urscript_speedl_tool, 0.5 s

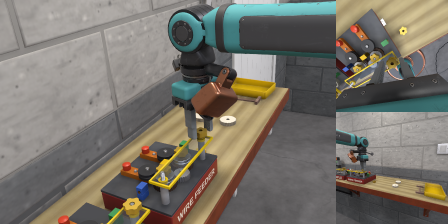R 42 339 625, 0 100 0, 77 0 64, 40. Camera 1350, -4 42 91, 100 9 0

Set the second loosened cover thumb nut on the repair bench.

speedl(in_tool([0.000, 0.000, 0.001, 0.00, 0.01, 1.89]), a=5)
rq_move(163)
